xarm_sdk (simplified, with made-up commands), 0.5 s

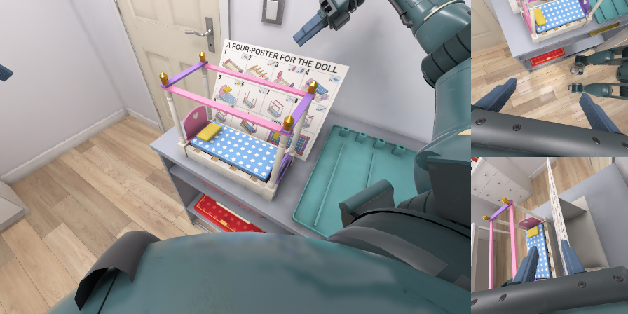R 548 -466 312, 34 62 -71, 47 -76 -44, 39. L 486 179 353, -3 -44 -90, -100 6 0, 110. Base. Head -27 49. Camera 98 -35 494, 58 -29 -76, -45 -89 0
right.set_servo_cartesian([548.0, -466.3, 312.3, -148.1, -33.7, 12.7])
right.set_gripper_position(304)
left.set_servo_cartesian([486.5, 179.0, 353.2, -179.9, -26.4, -93.8])
left.set_gripper_position(850)
base.move(0.0, 0.0, 0.0)
head.move(-26.7, 49.4)

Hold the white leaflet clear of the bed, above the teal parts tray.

right.set_servo_cartesian([582.0, -478.6, 272.9, -143.1, -35.7, 7.5])
left.set_servo_cartesian([486.7, 179.1, 353.1, -179.9, -26.4, -93.8])
head.move(-26.6, 49.4)
